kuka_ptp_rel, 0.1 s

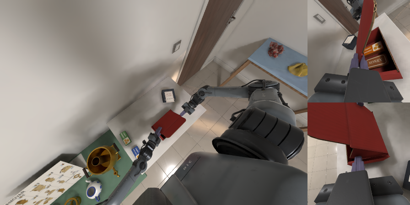R joints -17 67 -32 88 -44 25 -7, 209 -356 112, 3 71 -70, 100 -4 0, 0. L joints 17 22 -93 85 11 4 -29, 246 -150 137, 25 -91 -32, -67 7 -74, 8. Torso joints 657. Base. Head -43 68. Camera 202 -39 965, 27 -26 -93, -68 -73 0

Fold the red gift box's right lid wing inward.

R: PTP_REL {A1 -3.06, A2 3.42, A3 2.26, A4 5.38, A5 2.33, A6 -4.71, A7 3.95}
L: PTP_REL {A1 -0.17, A2 -0.19, A3 0.03, A4 -0.39, A5 0.36, A6 0.47, A7 -0.29}
L: GRIP(0.0)
